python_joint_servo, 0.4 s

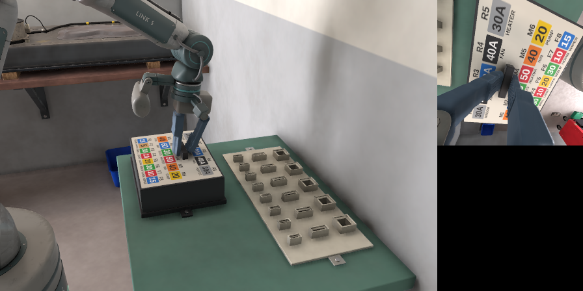R joints -25 18 107 3 63 -77, 445 205 889, -15 -2 -99, -97 -17 15, 15. Torso joints 20. Base. Camera 450 -644 1336, 10 88 -46, 99 -11 0
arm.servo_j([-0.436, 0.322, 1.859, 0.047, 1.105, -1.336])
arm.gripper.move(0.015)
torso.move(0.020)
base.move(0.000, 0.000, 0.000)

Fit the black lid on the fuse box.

arm.servo_j([-0.435, 0.322, 1.858, 0.047, 1.109, -1.337])
arm.gripper.move(0.030)
